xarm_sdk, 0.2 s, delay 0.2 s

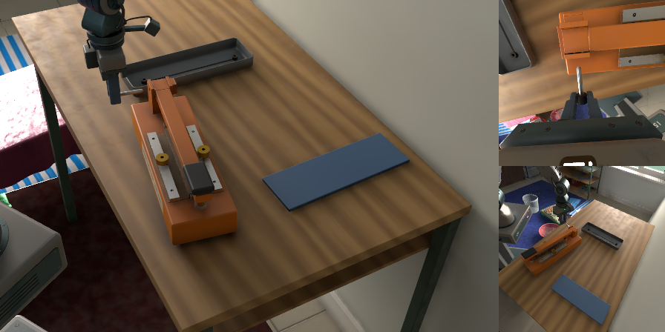R 465 0 113, 0 0 -100, -65 -76 0, 19. Base. Camera -327 -757 909, 64 36 -68, 52 -86 4
arm.set_servo_cartesian([465.3, 0.3, 112.7, 179.8, -0.2, -40.3])
arm.set_gripper_position(143)
base.move(0.0, 0.0, 0.0)

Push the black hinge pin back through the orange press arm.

arm.set_servo_cartesian([473.4, -8.1, 112.3, 179.9, 0.0, -40.3])
arm.set_gripper_position(0)
